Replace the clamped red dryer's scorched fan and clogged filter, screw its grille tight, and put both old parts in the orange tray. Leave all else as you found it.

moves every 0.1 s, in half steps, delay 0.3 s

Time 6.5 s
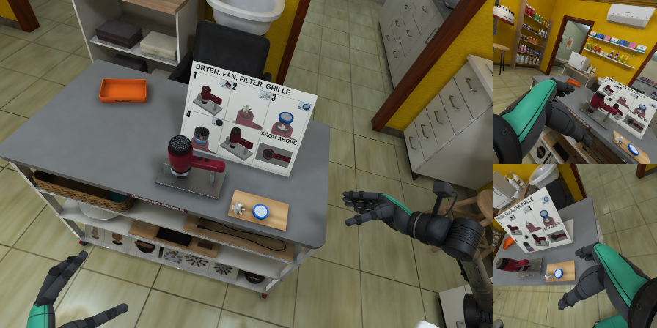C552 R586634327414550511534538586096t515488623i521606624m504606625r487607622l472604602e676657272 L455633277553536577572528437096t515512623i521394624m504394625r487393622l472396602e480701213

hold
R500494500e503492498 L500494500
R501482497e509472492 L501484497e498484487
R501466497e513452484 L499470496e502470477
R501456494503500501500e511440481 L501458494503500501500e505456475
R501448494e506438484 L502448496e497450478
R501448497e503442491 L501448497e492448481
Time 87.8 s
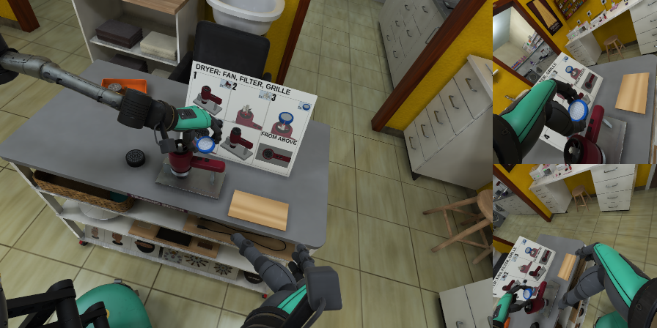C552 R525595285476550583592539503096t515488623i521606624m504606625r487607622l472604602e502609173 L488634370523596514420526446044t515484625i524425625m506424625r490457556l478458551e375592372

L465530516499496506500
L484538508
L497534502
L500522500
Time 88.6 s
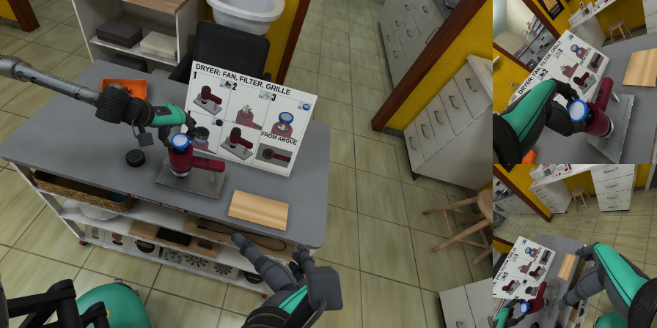C552 R525595285476550583592538503096t515488623i521606624m504606625r487607622l472604602e502609173 L475642376516598513422521441044t515484625i524425625m506424625r490457556l478458551e363594371

L502502499
hold
L501506497
L499506498497500499500
L498506497497500502500
L496502498494500506500e506490501
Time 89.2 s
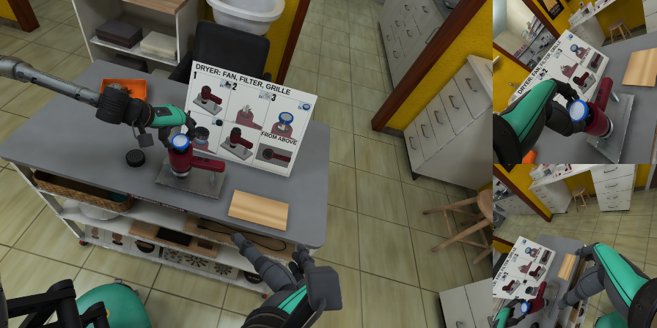C552 R525595285476550583592539503096t515488623i521606624m504606625r487607622l472604602e502609173 L475643375516598513422521441044t515484625i524425625m506424625r490457556l478458551e364594371

L500504500492500513500
L502504503489500517500
L505506504488500518500
L505504504488500515500i499506499m501506499
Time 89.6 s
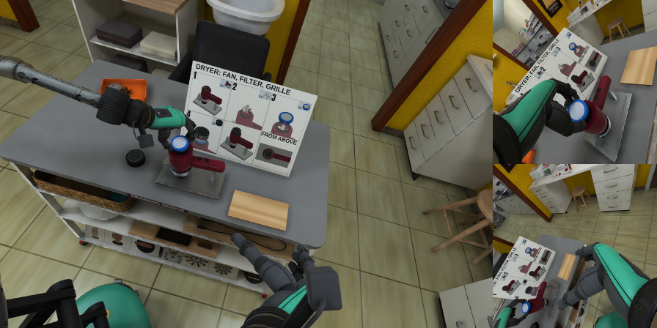C552 R525595285476550583592538503096t515488623i521606624m504606625r487607622l472604602e502609173 L474644375513599510421517441044t515484625i524425625m506424625r490457556l478458551e365593371

L504504502491500511500
L504504502494500506500
hold
hold
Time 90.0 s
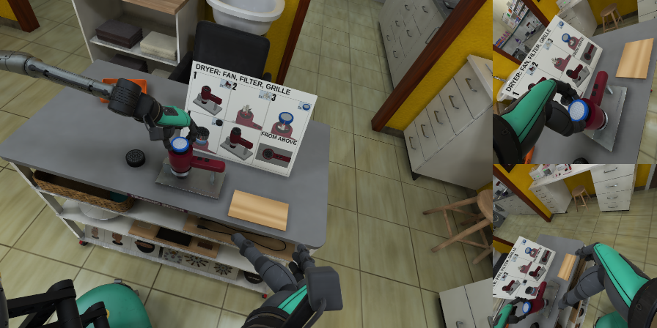C552 R525595285476550583592539503096t515488623i521606624m504606625r487607622l472604602e502609173 L475646375501600501420501440044t515484625i524425625m507424626r490457556l478458551e370592372

hold
Lt501490499i499504500m500505499
Lt500497500i500501500m500502500
Lt500501500i500499500m500499500
Lt500501500i500499500m500499500
Lt500502500i500498500m500498500
Lt500502500i500498500m500497500
Lt500505500i500494500m500494500r500501501l500501501
Lt500509500i500489500m500490500r500501502
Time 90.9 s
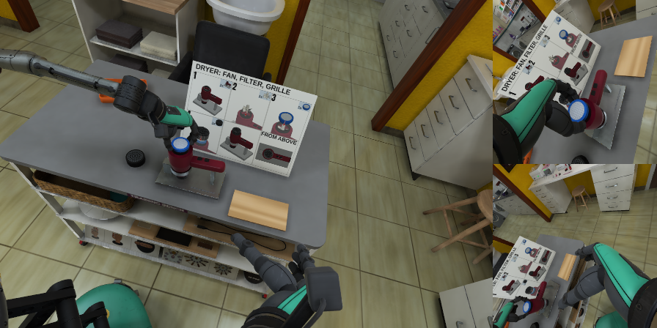C552 R525595285476550583592539503096t515488623i521606624m504606625r487607622l472604602e502609173 L475646376500600500420500440048t514486625i524423626m507422626r490457556l478458551e371592372

Lr500502506l500501504
Lt501504500r500501504l501501503
Lr500501507l501501506
hold
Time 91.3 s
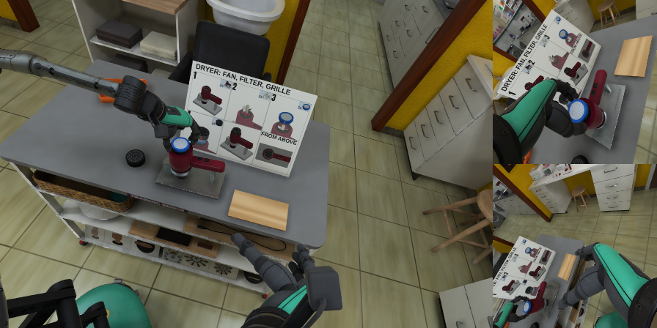C552 R525595285476550583592539503096t515488623i521606624m504606625r487607622l472604602e502609173 L475646376500600500420500440063t514493625i524415626m507414626r490458557l478459552e371592372

L500496500m499500500r500501503l500501504
L500484500r500500502l500500502
L498470501
L492456506502496499500r500500501
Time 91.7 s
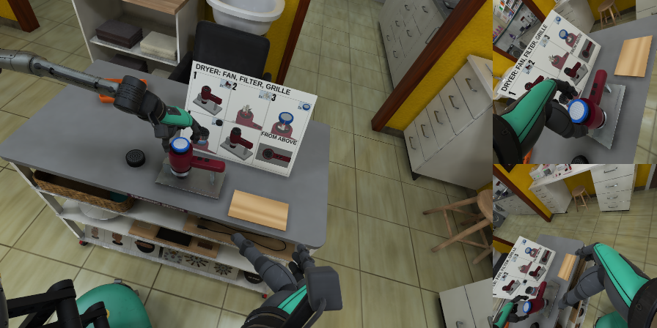C552 R525595285476550583592539503096t515488623i521606624m504606625r487607622l472604602e502609173 L475646376500600500420500440068t515495625i524412626m507411626r490459565l479461558e371592372

L482452512506492494500
L465466523510482486500
L448482534516472480500
L437494542519464478500
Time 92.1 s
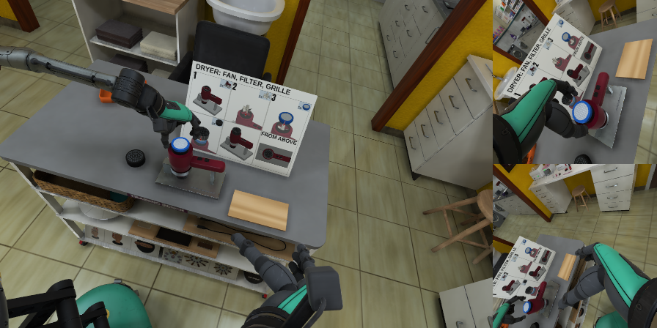C552 R525595285476550583592539503096t515488623i521606624m504606625r487607622l472604602e502609173 L474639376501600501421501438068t515495625i524412626m506411626r490460566l478461559e368591372

L432502542519464478500
L432524535511466483500
L434548527503470493500
L435576514492474503500
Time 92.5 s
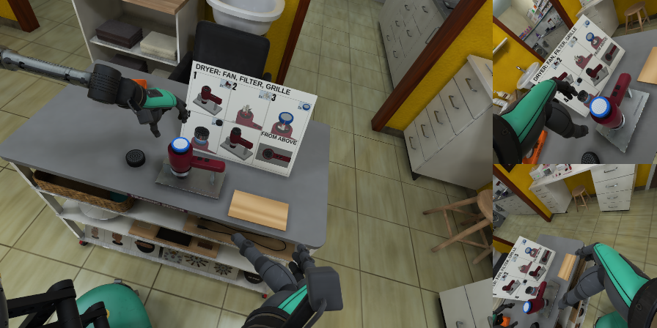C552 R525595285476550583592539503096t515488623i521606624m504606625r487607622l472604602e502609173 L464635384514598514438520424068t515495625i524412626m506411626r490460566l478461559e354593368

L438598505483478511500
L441604498481480515500
L446598498481482515500
L453582498482484512500
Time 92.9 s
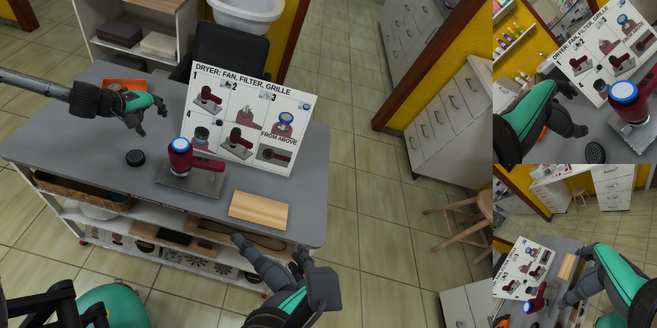C552 R525595285476550583592539503096t515488623i521606624m504606625r487607622l472604602e502609173 L448650389513598515457519412068t515495625i524412626m506411626r490460566l478461559e346595365

L462568497485488510500
L470552498491490508500
L480536499494494506500
L490518499497496502500
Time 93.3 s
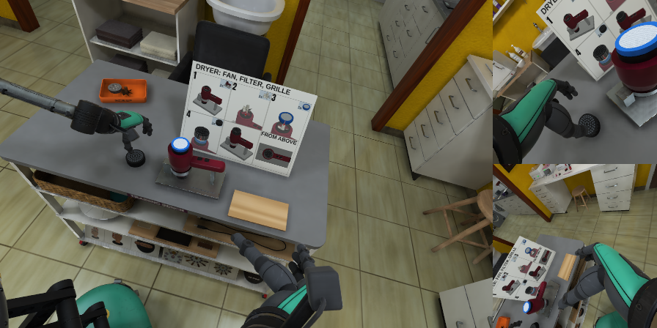C552 R525595285476550583592539503096t515488623i521606624m504606625r487607622l472604602e502609173 L438667388504600504466505406068t515495625i524412626m506411626r490460566l478461559e345596364

hold
hold
hold
hold
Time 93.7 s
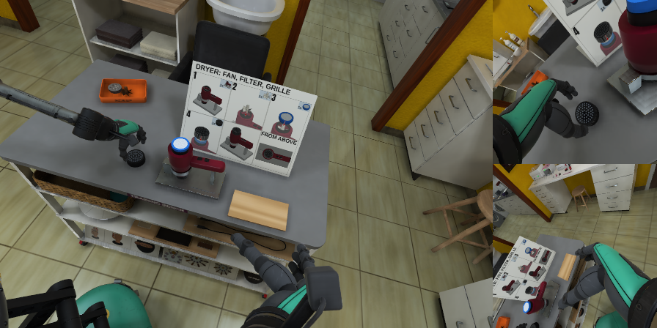C552 R525595285476550583592539503096t515488623i521606624m504606625r487607622l472604602e502609173 L434674388500600500470500405068t515495625i524412626m506411626r490460566l478461559e346596365

L501516502
L501532502
L500538500
L500534500
L500528500
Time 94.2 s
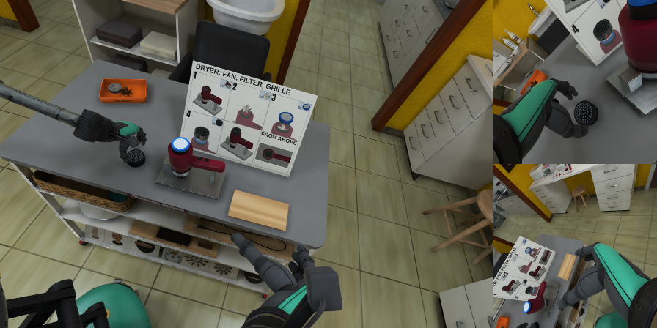C552 R525595285476550583592538503096t515488623i521606624m504606625r487607622l472604602e502609173 L435677388500600500470500405068t515495625i524412626m506411626r490460566l478461559e347597365

L500520500
L500510500
hold
hold
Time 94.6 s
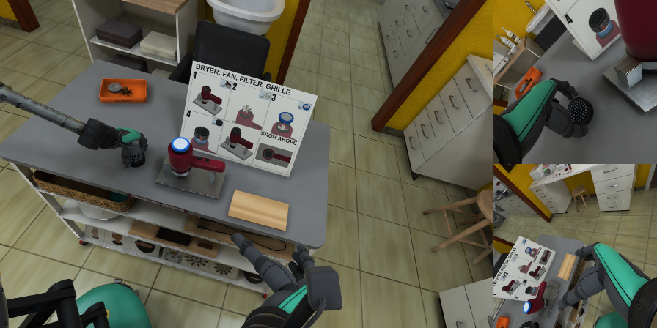C552 R525595285476550583592539503096t515488623i521606624m504606625r487607622l472604602e502609173 L435683388500600500470500405068t515495625i524412626m506411626r490460566l478461559e349599366

hold
Lt500496500i500504500m500505500
Lt500490500i500510500m500511500
Lt500490500i500511500m500512500
Lt500490499i500511499m500513499
Lt500499500i499500500m500502499
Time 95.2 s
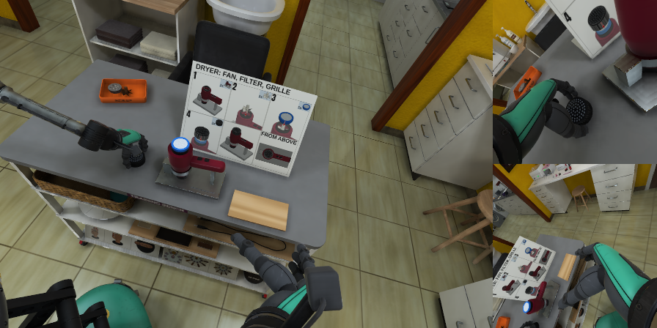C552 R525595285476550583592539503096t515488623i521606624m504606625r487607622l472604602e502609173 L435684388500600500470500405064t515493625i524414626m506414626r490460566l478461559e349599366

Lt500491499i499502499m500503498r500500498l501500499
Lt501483498i499504499m500505498r500500497l501500497
Lt501481498i499507499m500508498r500500497
L500490500t501482498i499509499m500511498r500500497l501500497
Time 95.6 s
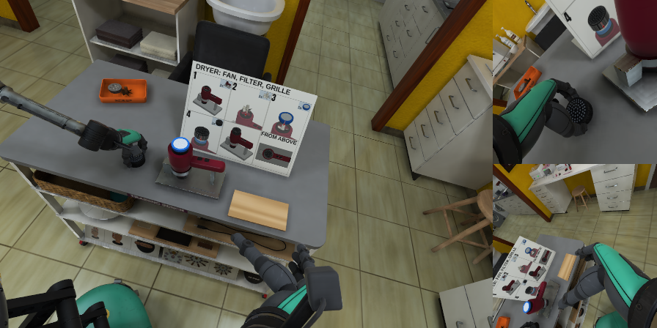C552 R525595285476550583592539503096t515488623i521606624m504606625r487607622l472604602e502609173 L435684388500600500470500405054t515490625i524421626m506421626r490460566l478461559e349599366

L500474500i499510499r500500497
L504452499501496497500r500500497l500500498
L514432500502490496500t500482498r500500497l500500498
L527416501506480491500
